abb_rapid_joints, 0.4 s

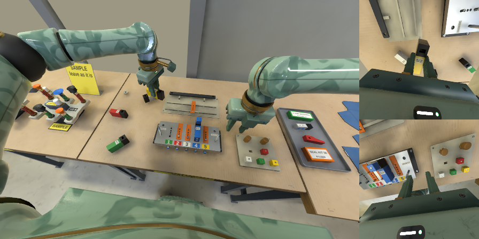R joints 113 43 -107 125 121 -93 110, 397 -157 134, 0 1 -100, -4 -100 -1, 34. L joints 103 32 -98 87 124 -102 -23, 550 171 129, 1 1 -100, -95 32 0, 21. Torso joints 291. Base. Camera 157 9 496, 57 7 -82, 13 -99 0
T_ROB_R: MoveAbsJ [112.9,42.6,-107.1,125.1,121.4,-92.5,110.4], vmax, fine, tool0;
T_ROB_R: g_MoveTo 33.8;
T_ROB_L: MoveAbsJ [103.2,32.2,-98.3,86.9,124.4,-101.6,-23.0], vmax, fine, tool0;
T_ROB_L: g_MoveTo 21.3;
Set_torso [291.3];
Set_base [0.0,0.0,0.0];

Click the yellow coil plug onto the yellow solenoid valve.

T_ROB_R: MoveAbsJ [112.9,56.0,-109.6,132.3,118.7,-94.2,106.2], vmax, fine, tool0;
T_ROB_L: MoveAbsJ [111.3,22.5,-105.8,93.3,128.9,-94.6,25.7], vmax, fine, tool0;
T_ROB_L: g_MoveTo 0.0;
Set_base [0.1,0.1,0.0];
